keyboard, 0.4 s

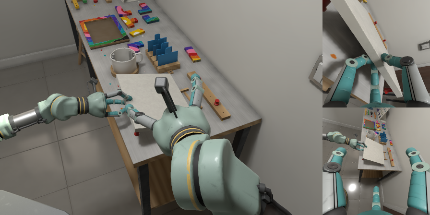R 21 394 369, -14 48 87, 98 16 7, 142, tips 0 -82 147, 71 41 147, -71 41 147. L -120 705 704, 89 28 36, 26 -96 11, 9, tips 0 20 145, 8 -7 142, -1 -6 144. Base. Camera 790, 0 72 70, 100 -1 0

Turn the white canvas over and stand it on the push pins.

L> a8 f28 s3 z38
